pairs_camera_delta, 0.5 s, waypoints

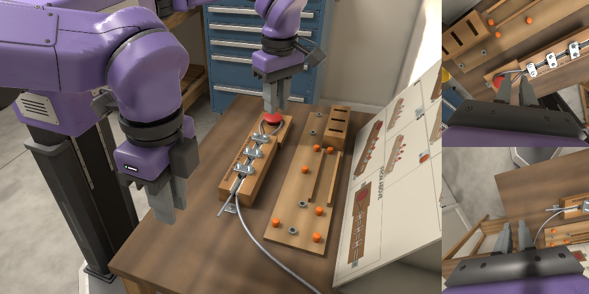R -68 81 446, 5 80 60, 43 -56 71, 18. L 119 -91 715, 5 80 60, -87 33 -36, 20. Base. Camera 472, -5 -80 -60

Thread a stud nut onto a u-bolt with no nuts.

R: position x=+0 y=+0 z=+0 | L: position x=+82 y=+6 z=+36 rotation rx=-2.1 ry=-32.8 rz=-24.3 | base forward=+0 left=+0 turn_left=+0.0
